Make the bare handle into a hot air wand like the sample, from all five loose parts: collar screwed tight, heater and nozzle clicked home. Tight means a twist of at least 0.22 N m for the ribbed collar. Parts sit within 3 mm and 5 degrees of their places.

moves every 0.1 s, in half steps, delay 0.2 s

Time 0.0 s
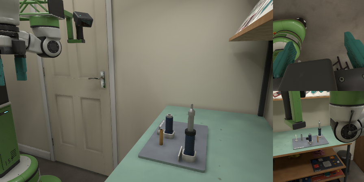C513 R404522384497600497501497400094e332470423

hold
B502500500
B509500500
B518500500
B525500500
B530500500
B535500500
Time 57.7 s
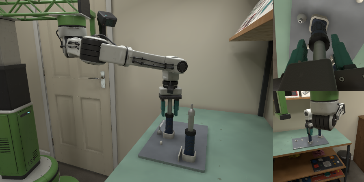C513 R537574445500600500598500522048e461499417

R500500500500390500500
R498500502500390500500
R500498502500390500500
R500498500500390500500
R500500500500390500500e496506498
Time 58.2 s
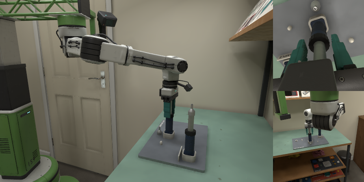C513 R537574445500600500532500595048e461498417

R500500500500390500500
R500500500500390500500
R500498500500390500500
R498500500500390500500
R498500500500390500500
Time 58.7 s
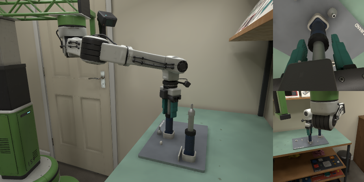C513 R537574445500600500436500577048e461499417

R500500500500390500500
R500498500500390500500
R500498500500390500500
R500498500500390500500
R500500500500390500500
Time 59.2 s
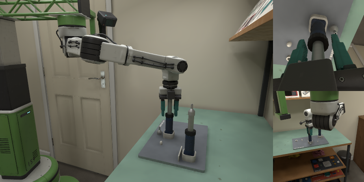C513 R537574445500600500401500486048e461498417

R500500500500390500500
R500500500500392500500
R500498500500394500500
R500498500500408500500
R500500500500428500500
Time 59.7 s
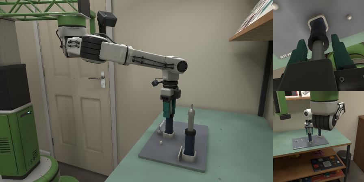C513 R537574445500600500460500409048e461498417

R500500500500460500500
R500500500500486500500
hold
R498498500500500500485
hold
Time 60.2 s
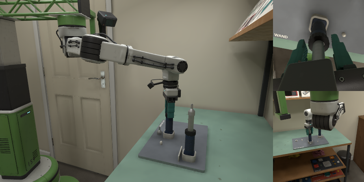C513 R537574445500600500503500400048e461498417

hold
R500500500
hold
R500500500500500500493
hold
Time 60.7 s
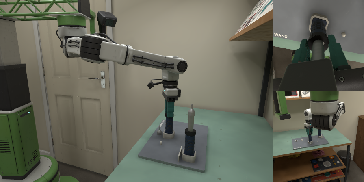C513 R537574445500600500503500400037e461498417

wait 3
R500502500
hold
hold
R502502500500524500500e502508502
R502502500500550500500
R502504500500572500500
R500504500498586500500
R500504500498592500500
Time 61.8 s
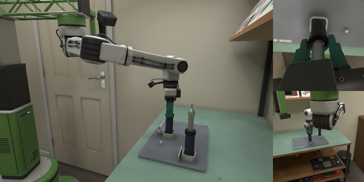C513 R537574445500600501471500404037e461499417

R500504500500594500500
R500504500500596500500
R500504500500596500500
R500504500500594500500
R500504498500592500500
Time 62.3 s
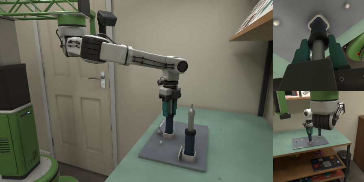C513 R537574446500600500409500459037e461498417

R500504498500584500500e500508500
R498504500500574500500
R498502500500570500504
R500502500500568500500
R500502500500568500500
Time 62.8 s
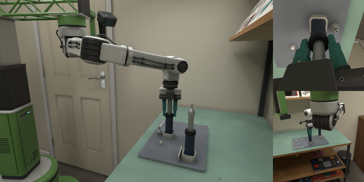C513 R537574445500600500405500531036e461499417

R500502500500564500500
R498502500500542500500
hold
hold
hold
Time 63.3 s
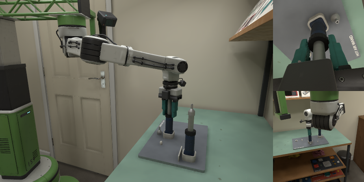C513 R537574445500600500426500567038e461499417

hold
hold
R500500500500502500513
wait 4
R500500500500500500500
hold
hold
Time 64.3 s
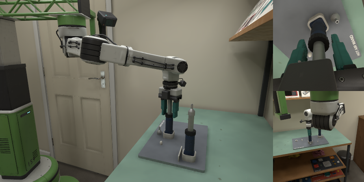C513 R537574445500600500426500568050e461499417

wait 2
R498472500
R498444500
R500414500
R500400500500496500494
R489410505496478502500
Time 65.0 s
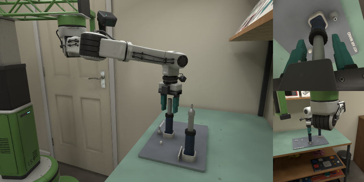C513 R537564445500600500426500568050e460493417

R475436511491458507500
R458466521487444508500
R443490531485438506500
R441508531484434504500
R451520526484434502500e483496492
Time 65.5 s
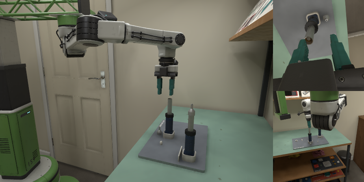C513 R529549450498600490406502534044e457481416

R464536518484434500500
R479550513486434498500
R493564505485434496500
R502574502485434494500
R504578502485434492500
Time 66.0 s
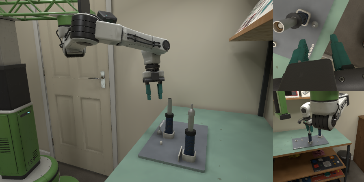C513 R520561454510597478404503472044e454483415

R504576502485434492500
R506572499487436492500
R506566501487442493500
R502552502489456493500
R500534502493470495500
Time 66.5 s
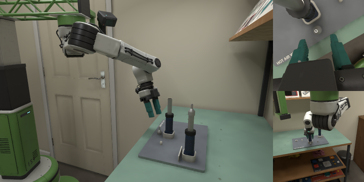C513 R522581454530592477436502423044e453490413

R500520500498484498500
R502510500498492500500
R500504500500496500500
hold
hold
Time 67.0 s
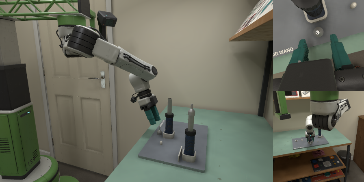C513 R522586454536591479450500414044e453492413

hold
R508518497e502520500
R517536492498500500494
R519546490
R519544490500500498487
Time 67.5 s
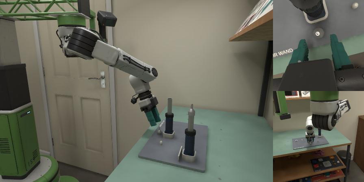C513 R524590453536591479450500414044e454495414

R515536490
R509526493
R504512498
hold
hold
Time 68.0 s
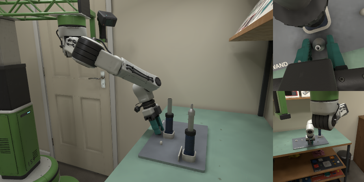C513 R527599451536591479450500414031e456501415

R500500500500500500469
hold
hold
hold
hold
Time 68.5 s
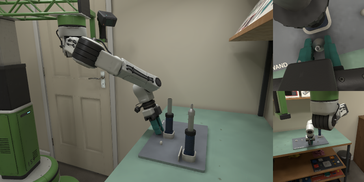C513 R527599451536591479450500414023e456501415

hold
R500472500
R500442500500498500500
R500414500500496500500e487442490
R500398500500496500500
R498388500500496502500
R500386500500494502500
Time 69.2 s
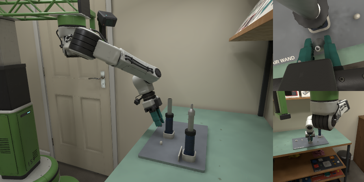C513 R527582451537591480451500413023e453489413

R500388500500494500500
R502388500e472434503
R511392493500496500500e472440505
R526400485500494500500e481450508
R545432470500494500500
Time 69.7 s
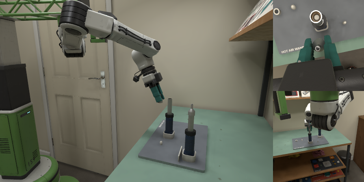C513 R528552451537591481455500411023e446469414

R556470465500494500500
R541510475
R515534490500496498500
R502532498
R500520500
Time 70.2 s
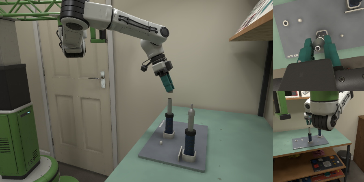C513 R538546445538591483460500408023e447469414

hold
hold
hold
hold
R498508502
R498514502
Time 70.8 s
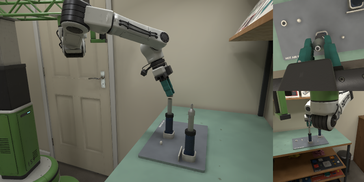C513 R538549445539591483460500408023e448471414

R498516500
R500512500
R500508500
hold
hold
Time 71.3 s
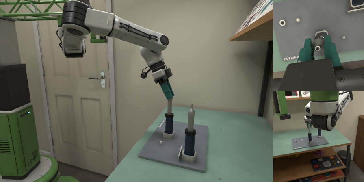C513 R538552445539591483460500408023e448472414

R498508500
R498516500
R500520500
R500522500500500502500
R500524500
R500522500
